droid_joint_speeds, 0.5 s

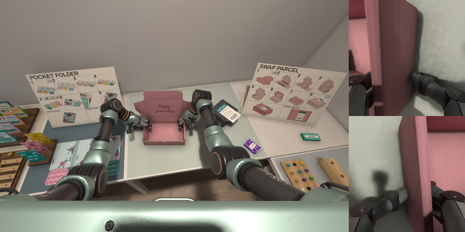R joints 31 -12 54 7 -93 -81, 527 -58 815, -16 28 -95, 5 96 28, 3, tips 0 -6 141, 12 14 146, -12 15 144. L joints 20 5 69 36 -89 -92, 523 160 818, 1 -52 -86, 0 86 -52, 16, tips 0 12 141, 12 -21 146, -12 -21 146. Torso joints 796. Base. Head 0 56. Camera 121 0 1546, 56 0 -83, 0 -100 0

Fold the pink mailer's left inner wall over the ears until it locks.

[0.00, 0.00, 0.00, 0.00, 0.00, 0.00, 1.00, 0.000, 0.000, 0.000, 0.000, 0.000, 0.000, 0.000, 0.000, 0.000, 0.00, 0.00, 0.00, 0.00, 0.00, 0.00, 1.00, 0.000, -0.015, -0.004, 0.000, 0.012, -0.003, 0.000, 0.013, -0.003, 0.000, 0.000, 0.000, 0.000, 0.00, 0.00]
